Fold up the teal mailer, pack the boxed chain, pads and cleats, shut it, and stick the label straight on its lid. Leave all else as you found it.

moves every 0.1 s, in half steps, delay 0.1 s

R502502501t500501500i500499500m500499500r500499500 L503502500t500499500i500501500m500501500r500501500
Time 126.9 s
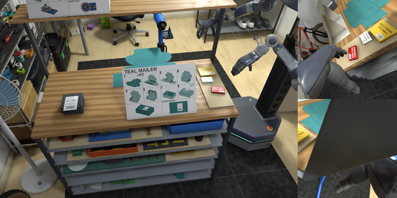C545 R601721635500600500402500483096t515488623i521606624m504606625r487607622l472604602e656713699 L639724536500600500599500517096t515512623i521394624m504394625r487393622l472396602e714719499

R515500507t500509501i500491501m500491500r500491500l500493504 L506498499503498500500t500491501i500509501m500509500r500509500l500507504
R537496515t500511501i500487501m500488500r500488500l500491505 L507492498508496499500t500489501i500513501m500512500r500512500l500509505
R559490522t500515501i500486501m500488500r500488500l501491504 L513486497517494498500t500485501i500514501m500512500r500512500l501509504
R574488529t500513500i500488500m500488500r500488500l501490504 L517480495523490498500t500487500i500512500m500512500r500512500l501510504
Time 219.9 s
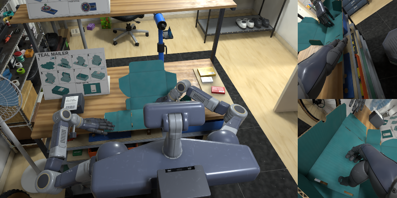C545 R513759477499600501400499493059t515510624i521584626m504583626r488584621l472586609e603721441 L423759435505600502406505465030t556396574i527357597m504347602r482355597l460375583e393733356

Ri500502500 L524530414e530526416
L520524434e527520435
L510512469
hold
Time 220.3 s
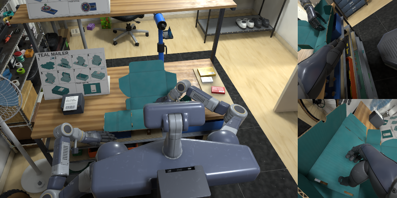C545 R513759477499600501400499493059t515510624i521584626m504583625r488584621l472586609e603721441 L427763421505600502407506464030t556396574i527357597m504347602r482355597l460375583e399738343

Rm499505501
L500502503500498500500
hold
Ri500502499 L499504502500500500500
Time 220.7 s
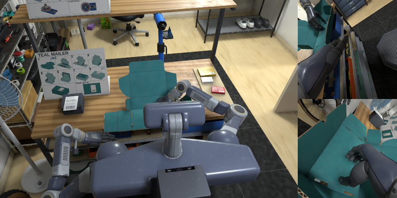C545 R513759477499600501400499493059t515510624i521584626m504583625r488584621l472586609e603721441 L427763421505600502407506464030t556396574i527357597m504347602r482355597l460375583e399738342

L499504502
Ri501501499
hold
Ri500499500 L506502502
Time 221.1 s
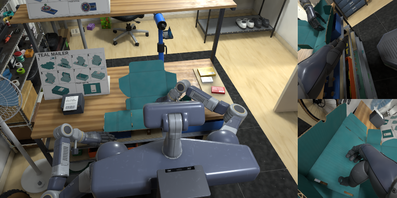C545 R513759477500600501400500493059t515510624i521585625m504583625r488584621l472586609e603721441 L426763421505600502407506464030t556396574i527357597m504347602r482355597l460375583e399738342

L529502506
Ri499498501 L554504510
Rm499506502 L565504515e492500522
Rt502505500 L563500518
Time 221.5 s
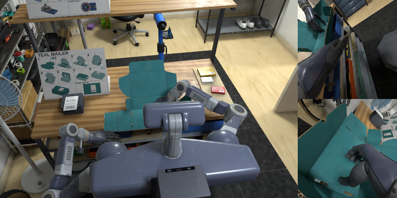C545 R513759477500600501400500493059t515510624i521585625m504583625r488584621l472586609e603721441 L434763423505600502407505464030t556396574i527357597m504347602r482355597l460375583e399740344

L530490527
Ri500498500 L507480536l501499499
Rm500507502 L496476546499502502500
Ri499498500 L498478550l501500499
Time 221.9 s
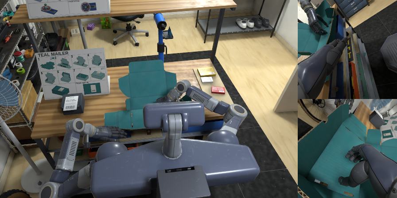C545 R513759477500600501400500493059t515510624i521584625m504583625r488584621l472586609e603721441 L439759430505600502407505464030t556396574i527357597m504347602r483356598l460376585e395737354

L504480552l500499499
Rm500507502 L507482552r498499499e484470554
L511482550500500503500l500499498
Rt502506501 L515482548498502506500r497498498l500499499
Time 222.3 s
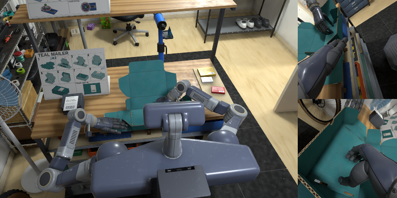C545 R513759477500600501400500493058t515510624i521584625m504583625r488584621l472586609e603721441 L440755440504600501407504464029t556396574i527357597m505347602r483356598l460376584e393733363

L525480546496504512500m498499499r499499499l500501500
Rm500508502 L532480539495508519500l500501501
L543482530494510523500r501501501
Rt502505500 L549484519494512523500m499498498e507438578
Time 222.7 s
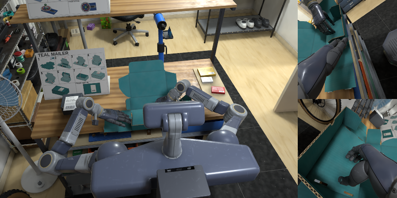C545 R513759477500600501400500493058t515510625i521583625m504583625r488584621l472586609e603721441 L445750449493600498405493469029t556396574i527357597m504348603r481355597l460377585e391725379

L551492500493514525500i500499500m500499499e510442567
Rt502505499 L539498483495514522500e511454547
L492506475500502503500i501499499
Ri500498501 L441512478507486482500i501499498
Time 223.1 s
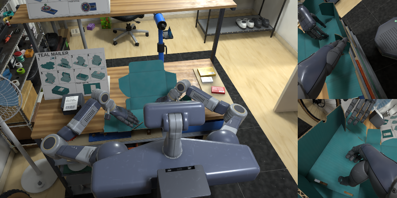C545 R513759477500600501400500493058t515510624i521584625m504584625r488584621l472586609e603721441 L454748448477597495405476478030t556396574i526357597m504346602r482356598l460377585e393714392

Rm499507502 L415518477510480472500
L411518476511480470500e496556394
Rt501504500 L411518476511480473500e505548399
Ri501499500m499507501 L413520473513482474500e515548409
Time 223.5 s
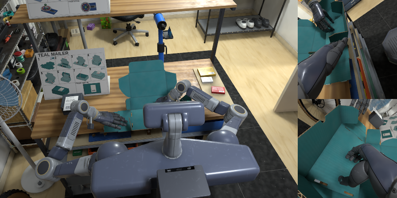C545 R513759477499600501400499493057t516511624i520583626m504584626r488584621l472586609e603722440 L436751443498600501407498463029t556396574i527358599m504346602r482356598l460377585e390725372

L413524465520486482500e525550409
L413526458526488493500e535550410
Rt500503500m499506501 L419530454530488501500e544548414
L426538455530488504500e552548424
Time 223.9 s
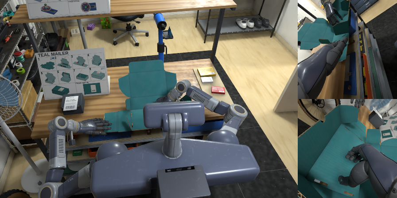C545 R513759477499600501400499493057t516511624i521583626m504584625r488584621l472586609e603722440 L418756436508598518412515455029t556396574i527358599m504346602r482356598l460377585e396737351

Rt500502501i501499499 L445558466523486503500e562564450
L468576479513484503500e574584482
Rt500502501 L489584491506482502500e586594511
Ri500501500m499505501 L501580498500482503500e588588531
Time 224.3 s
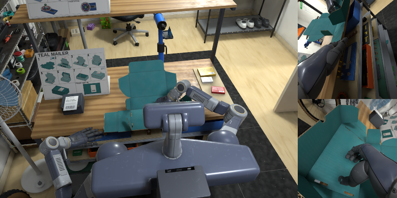C545 R513759477500600501400500493057t515511624i522582625m504584625r488584621l472586609e603721441 L407769430503594534417521448029t556396574i527358599m504346602r482356598l460377585e411753339

L506552502499488502500e557552525
Rt499501501 Le515514510
Rt499501500i499502501
Rm500505502
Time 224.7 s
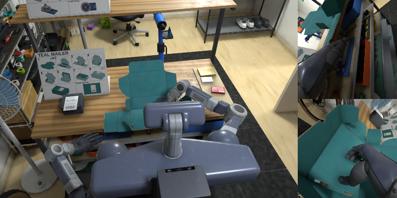C545 R513759477500600501400501493057t515511625i521582625m503584625r488584621l472586609e602721441 L408778430500594534421521442029t556396574i527358599m504346602r482356598l460377585e424766344

R502502501500500500500
hold
Rt500499500
Rm500502501
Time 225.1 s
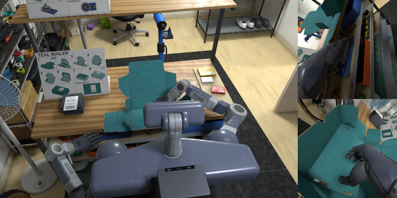C545 R513758478500600501400500493058t515512625i521584626m504586626r488584621l472586609e603721441 L408778430500594534421521442029t556396574i527358599m504346602r482356598l460377585e424766344

Rt500498500m500501501
R501500498500500500500i500499500
Rm500499500
R501502498m500499499
Rm500498499
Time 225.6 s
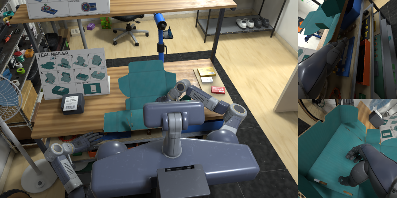C545 R513758478500600501400500493059t515510625i521583626m504586626r488584621l472586609e603721441 L407778430500594534421521442029t556396574i527358599m504346602r482356598l460377585e424766343

Rt500498500i500502500m500500499r500502500l501500501 L504502498
L515502504e507510513
Rl501501500 L530504511e518520525
Rl500502500 L537504515e523522529
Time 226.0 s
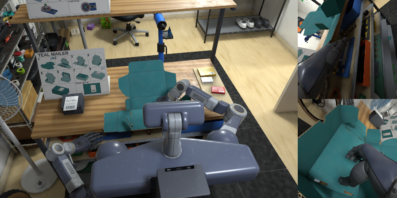C545 R513758477500600501400500493062t514509625i521585626m504586625r488586621l473586610e603721441 L411778432500594534421521442029t556396575i527358599m504346602r482356598l460377585e427768346

L535502513e524520530
L535502513e524518530
L534498512e520514526
L519476505497500503500e486496517
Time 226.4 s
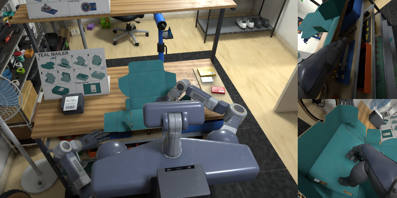C545 R513758477500600501400500493062t514509625i521585626m504586625r488586621l473589609e603721441 L418777435500594534421521442029t556396574i527358599m504346602r482356598l460377585e433773352

L503450503496502505500
L493442512496506505500r500499499
L491446526496510505500
Ri501501499 L494448536495514506500e409438529
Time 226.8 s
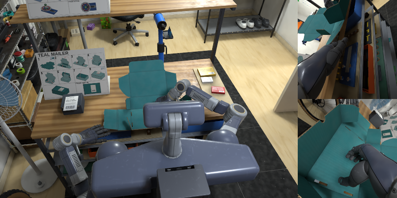C545 R513758477500600501400500493062t514509625i520585626m504586625r488586621l473588609e603721441 L417767437498595531419516444029t556396574i527358599m504346602r482355598l460377585e425769354

Rm500499500 L497450542493516505500e413434537
L500454544493518499500e426434553
L503456547493518497500
Rm501500500 L506456549489518494500m500499499
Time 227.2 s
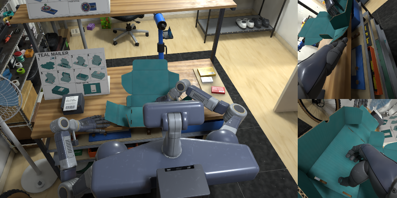C545 R513758478500600501400500493062t514508625i521586625m503585625r488586621l473588609e603721441 L417756446500597526412512454028t556396574i527358599m504347603r482355597l460377585e407756362

Ri500499500 L512458549487520494500
L520456545487522494500
L528456538484524495500e472424573
L537456530483526496500m499498497e473410565
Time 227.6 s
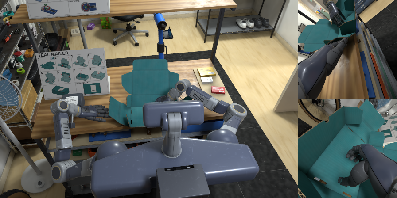C545 R513758478500600501400500493062t514508625i521586625m504585625r488586621l473588609e603721441 L421746457508599512405512470028t556396574i527358599m505348604r482355597l460377585e397738382

Ri499500501 L544458525481524498500e481408562
Rm500501501 L553464517486516501500e492432551
L559470510493506505500
L563476505498502506500
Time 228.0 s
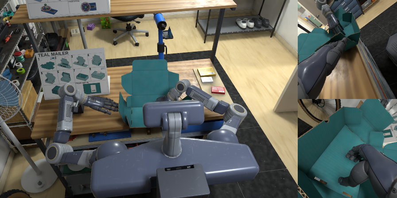C545 R513758477500600501400500493062t514508625i521586626m504586625r488586621l473588609e603721441 L432737461508600501402508481028t556396574i527358599m504348603r482355597l460377585e395724392

L563482505499500507500
L567490506499498507500
L567496506499500507500e510480532
Ri501500500 L567500506500500510500m500499499
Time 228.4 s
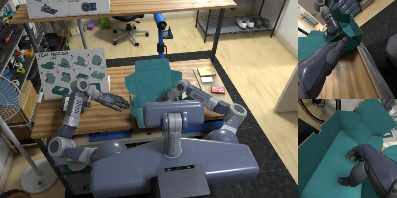C545 R513758477500600501400500493062t514508625i520586626m504586626r488586621l473588609e603721441 L446734463502600500402502481029t556396574i527358599m504347602r482355597l460377585e397722398

L567506506498500512500
L567516506497500510500
L554518503499500507500
L495502496501500498500e497494497
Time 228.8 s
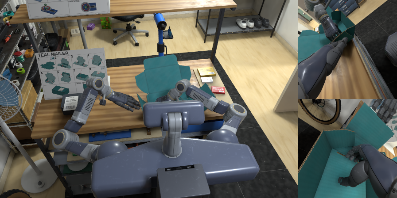C545 R513758477500600501400500493062t514508625i521586626m504585626r488586621l473588609e603721441 L458736464495600498402494481029t556396574i527358599m504346601r482355597l460377585e400720404

L436484489503500490500m501499500e480496468
L408472487503500490500e476492463
L406466485501500493500m500500501e481484472
L412460485500502497500e482464478
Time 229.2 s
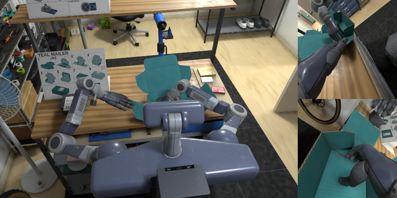C545 R513758477500600501400500493062t514508625i521585626m504586626r488586621l473588609e603721441 L442731462501600500402501481029t556396574i527358599m505346601r482355597l460377585e396719398

L416458486e479440475
L418456487500502503500e478420470
R503500497 L423458487e485424475
R503492497498500499500e497492503 L454474491e496452489
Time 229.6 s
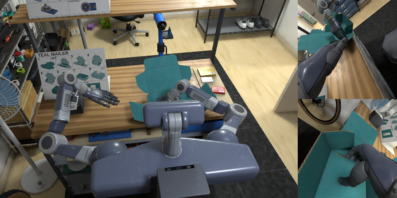C545 R513758477500600501400500493062t514508625i521585626m504586626r488586621l473588609e603721441 L426723460500600500402500482029t556396574i527358599m504346602r482355597l460377585e392709393

R504484495e498484506 L487494494
R501462493 L501502498
R500442490
R499432486
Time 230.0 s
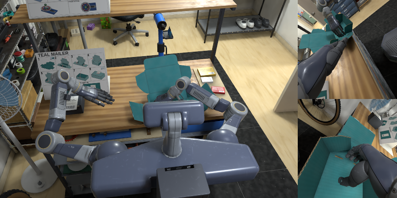C545 R513752477501600500400501493062t514508625i521585626m504586626r488586621l473588609e603718441 L422720460500600500402500482029t556396575i527358599m504346602r482355597l460377585e392704391

R495434483
R496458489
hold
hold
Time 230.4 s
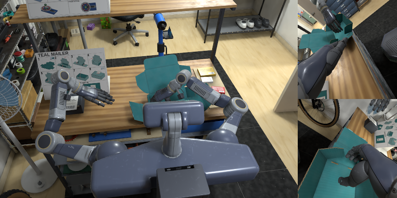C545 R512740474501600500400501493062t514508625i521586626m504586626r488586621l473588609e602712443 L422720459500600500402500482029t556396574i527358599m504346602r482355597l460377585e392704391

hold
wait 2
R504500498 L503500497
Re503488500 L504500495
hold
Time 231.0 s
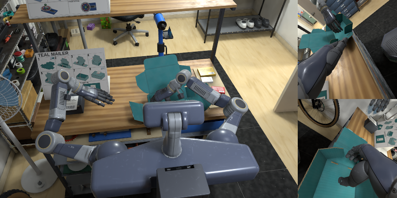C545 R512740474501600500400501493062t514508625i521586626m504586626r488586621l473588609e602712443 L422720459500600500402500482029t556396574i527358599m504346602r482355597l460377585e392704391

R503502497
hold
hold
B500496500
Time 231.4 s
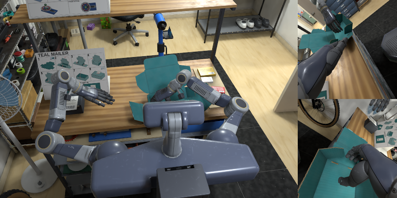C545 R513740474501600500400501493062t514508625i521586626m504586626r488586621l473588609e603711442 L422720459500600500402500482029t556396574i527358599m504346602r482355597l460377585e391704390

B500484500
B500467500
B499455500
B499450500
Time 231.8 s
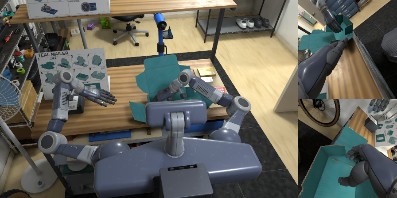C545 R521740475501600500400501493062t514508625i521586626m504586626r488586621l473588609e615712443 L430721460501600500402501482029t556396574i527358599m504346602r482355597l460377585e404704392

B499453500
B500463500
B500480500
hold
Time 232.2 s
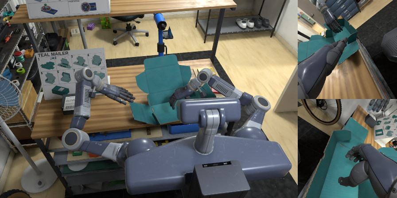C545 R541740477500600500400500493062t514508625i521586626m504586626r488586621l473588609e630712445 L451720462499600500402499482029t556396574i527358599m504346602r482355597l460377585e418704393

hold
hold
hold
hold
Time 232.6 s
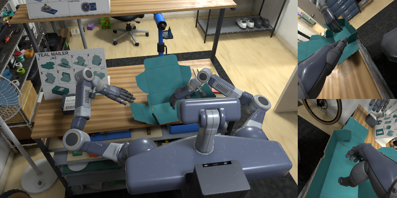C545 R540740477501600500400501493062t514508625i521586626m504586626r488586621l473588609e630711445 L449721462500600500402500482029t556396574i527358599m504346602r482355597l460377585e419704393

hold
hold
hold
hold
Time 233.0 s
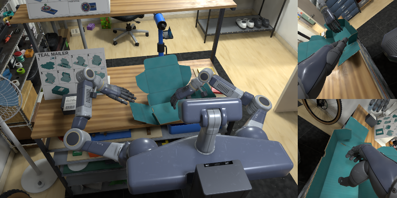C545 R541740477500600500400500493062t514508625i521586626m504586626r488586621l473588609e631711445 L451720462500600500402500482029t556396574i527358599m504346602r482355597l460377585e419704393

hold
Lt503502501i500499499m500501501
Lt518519511i498507507m500506505r500502503
Lt521547530i497516515m500521516r502511510l502503504
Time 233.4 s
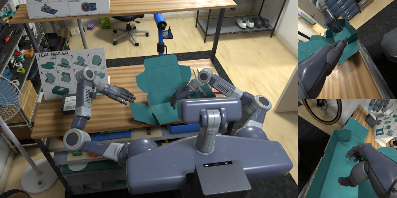C545 R541740477501600500400501493062t514508625i521586626m504586626r488586621l473588609e631711445 L450720462500600500402500482029t557397575i527358599m504346602r482355597l460377585e419704393

Lt500575543i496527520m500534519r504525519l506509510
Lt457590540i496527517m500533515r504530519l510516515
Lt445572522i497520510m500523508r503525513l509516513
Lt458541505m500514503r502515506l506510507
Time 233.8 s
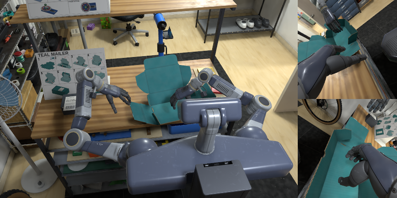C545 R541740477501600500400501493062t514508625i521586626m504586626r488586621l473588609e631711445 L450720462500600500402500482071t563469619i522386621m504380622r486378615l466385594e419704393

Lt481519497
Lt489507498l501501501
R503496503502506501500t501507500i500493500m500491500r500491500l500494500 L502502501498496499500l501501501
R505490507500514503500t501511500i500490500m500488500r500488500l500490500 L504506508494488495500l501502501
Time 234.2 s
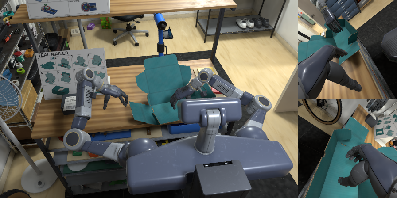C545 R541740477501600500400501493062t515509625i521585626m504586626r488586621l473588610e631711445 L450720462500600499402500482096t518511623i521398625m504393625r488393621l471395602e420704393

R507482513501524506500t500511500i500489500m500487500r500488500l500491499 L506510512486478491500l501500500
R508476519501532508500t500510499i500489499m500494499r500495500l500491499 L506510518483472489500
R508474519501536508500t500503500i500493500m500494500r500495500l500496500 L506512521484470487500l500500501
R509474518501536508500t500503500m500496500l500495500e519478490 L505512519484470487500l500499500
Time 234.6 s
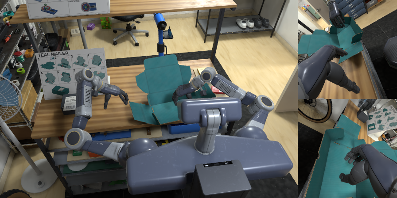C545 R542736480497600501401497510038t515520625i521573626m504572626r488573621l473577609e634710444 L451722465507599491405504468096t515512623i521398625m504393625r488393621l472396602e420705395

R508478509504536508500t500503500m500497500r500497500e525480485 L505512519482470488500
R507488495507536511500i500497499e529482480 L505514519482470488500
R504500480510534510500i500499500 L505514519483470489500
R504508467511534509500 L505512519483468489500
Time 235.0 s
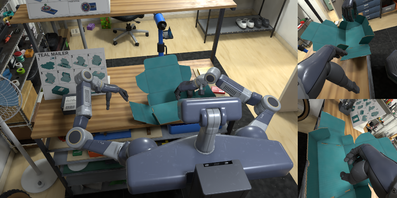C545 R543732483491599505408489537030t515524624i521569626m504569626r488570621l473572609e639707440 L453724469520596481416507446096t515512623i521398625m504393625r488393621l472395602e421707397

R503510458511534512500 L505512519483468489500
R501512454511534512500 L503514518484470487500e501498506
R500514456511534512500 L503514518483470486500
R498514458511534512500 L503514518483468486500
